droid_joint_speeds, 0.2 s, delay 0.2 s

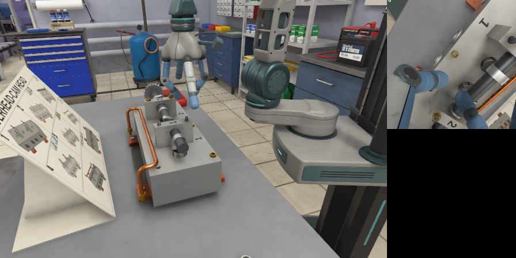R joints 7 -37 -12 110 1 81 13, 461 114 194, 0 0 -100, 96 27 0, 20, tips 0 -19 158, 124 0 138, 0 20 158, -124 0 138. Torso joints 546. Base. Camera 386 738 413, 8 -88 -47, -100 -8 -3

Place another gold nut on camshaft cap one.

[-0.02, -0.08, -0.02, 0.20, 0.05, -0.18, -0.08, 0.87, 0.000, 0.000, 0.000, 0.000, 0.000, 0.000, 0.000, 0.000, 0.000, 0.000, 0.000, 0.000, 0.000, 0.000, 0.000, 0.00]
